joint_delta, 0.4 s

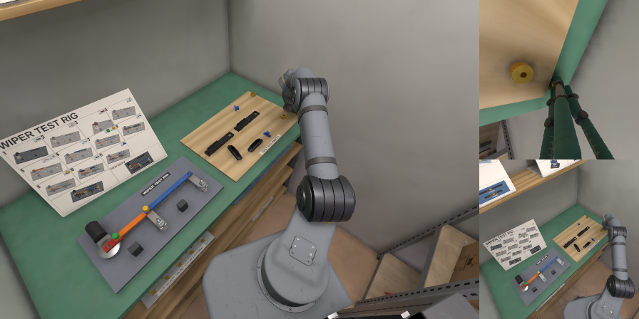R joints 51 -31 66 56 -48 40 -96, 717 -431 28, 31 -48 -82, 95 12 29, 21. Torso joints 745. Camera 10 143 732, 57 -21 -79, -35 -94 0

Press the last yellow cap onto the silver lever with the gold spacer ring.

R467529433501596618526480
